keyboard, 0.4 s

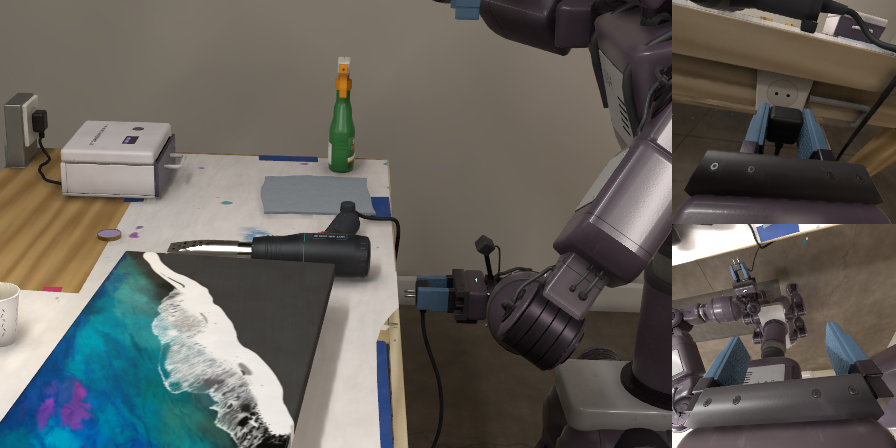R 227 329 1904, 0 100 0, 2 0 100, 94. L 168 781 1724, -100 -1 2, 2 -1 100, 35. Camera 1559, 1 36 93, 100 -3 0

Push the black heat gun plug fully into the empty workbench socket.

L> x13
